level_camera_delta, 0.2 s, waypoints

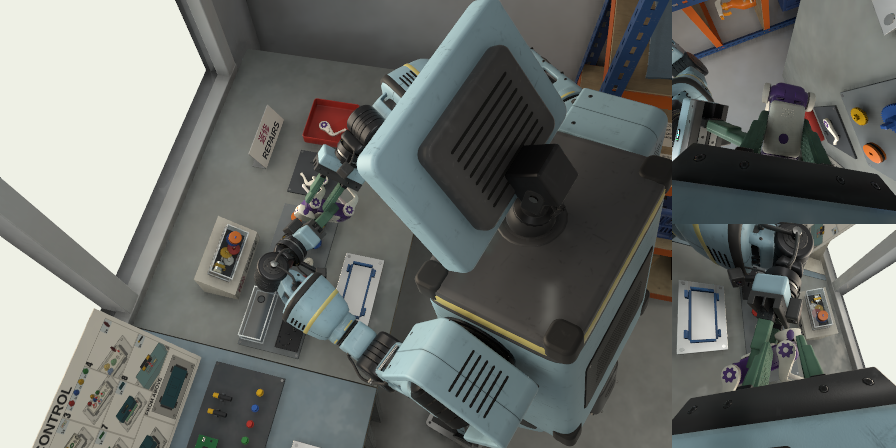R -165 1209 651, -59 67 -45, -80 -57 20, 34. L -152 1272 655, 56 23 80, -56 81 15, 41. Base. Camera 1397, -9 89 44, 99 10 0

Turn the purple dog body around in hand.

R505494501500500500501 L500499501501501501490 B499500500
